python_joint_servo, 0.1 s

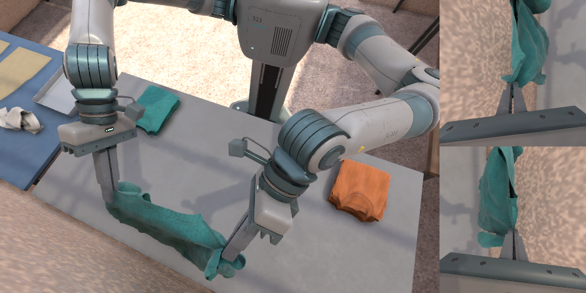R joints 128 21 -119 67 108 -54 -41, 864 -140 504, 67 18 -72, 74 -17 65, 3. L joints 114 25 -88 67 85 -69 -39, 864 137 504, 67 -20 -71, -74 -18 -65, 5. Torso joints 693. Base. Camera 856 142 979, -35 -21 -91, -39 92 -6
right.servo_j([2.242, 0.372, -2.070, 1.161, 1.877, -0.935, -0.715])
right.gripper.move(0.003)
left.servo_j([1.987, 0.435, -1.533, 1.168, 1.479, -1.211, -0.676])
left.gripper.move(0.005)
torso.move(0.693)
base.move(0.000, 0.000, 0.000)

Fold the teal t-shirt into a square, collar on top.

right.servo_j([2.228, 0.382, -2.106, 1.220, 1.814, -0.862, -0.647])
right.gripper.move(0.004)
left.servo_j([1.949, 0.458, -1.546, 1.227, 1.425, -1.159, -0.627])
left.gripper.move(0.007)
